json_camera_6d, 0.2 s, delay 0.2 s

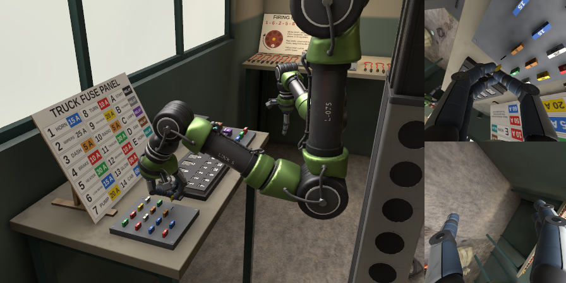R 282 -103 1620, -12 47 88, -31 -86 41, 126, tips 0 -75 146, 12 74 147, -12 74 147. L -103 131 963, 20 67 71, -94 35 -6, 0, tips 0 5 143, 12 -7 146, -12 0 143. Base. Camera 572, 0 -91 -41
{"right": {"position": [0.282, -0.103, 1.620], "rotation": [-0.943, 0.222, -0.249, -0.311, -0.857, 0.412], "gripper": 0.126, "thumb": [0.000, -0.075, 0.146], "index": [0.012, 0.074, 0.147], "middle": [-0.012, 0.074, 0.147]}, "left": {"position": [-0.103, 0.131, 0.963], "rotation": [0.289, 0.655, -0.698, -0.936, 0.348, -0.062], "gripper": 0.000, "thumb": [0.000, 0.005, 0.143], "index": [0.012, -0.007, 0.146], "middle": [-0.012, 0.000, 0.143]}, "base": [0.000, 0.000, 0.000]}

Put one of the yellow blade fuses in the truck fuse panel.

{"right": {"position": [0.283, -0.103, 1.619], "rotation": [-0.943, 0.221, -0.250, -0.310, -0.857, 0.412], "gripper": 0.126, "thumb": [0.000, -0.075, 0.146], "index": [0.012, 0.074, 0.147], "middle": [-0.012, 0.074, 0.147]}, "left": {"position": [-0.061, 0.099, 1.014], "rotation": [0.354, 0.590, -0.726, -0.888, 0.455, -0.064], "gripper": 0.000, "thumb": [0.000, -0.012, 0.133], "index": [0.012, 0.014, 0.135], "middle": [-0.012, 0.011, 0.137]}, "base": [0.000, 0.000, 0.000]}
